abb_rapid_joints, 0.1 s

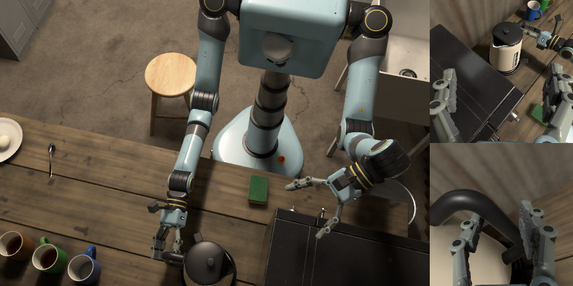R joints 39 -2 63 7 -18 -156, 806 -210 966, 99 6 -15, -3 -85 -53, 48. L joints 66 3 85 43 -103 156, 663 119 1233, 52 -63 -58, -77 -64 0, 104. Torso joints 435. Camera 952 -24 2104, -43 -11 -90, -24 97 0
T_ROB_R: MoveAbsJ [39.3,-1.9,62.5,7.1,-18.3,-156.0], vmax, fine, tool0;
T_ROB_R: g_MoveTo 47.9;
T_ROB_L: MoveAbsJ [65.9,3.1,85.4,43.2,-103.2,155.8], vmax, fine, tool0;
T_ROB_L: g_MoveTo 104.0;
Set_torso [434.8];

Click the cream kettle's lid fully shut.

T_ROB_R: MoveAbsJ [39.0,-1.8,62.6,8.9,-17.7,-155.0], vmax, fine, tool0;
T_ROB_R: g_MoveTo 41.9;
T_ROB_L: MoveAbsJ [65.8,3.2,85.9,43.3,-103.4,156.0], vmax, fine, tool0;
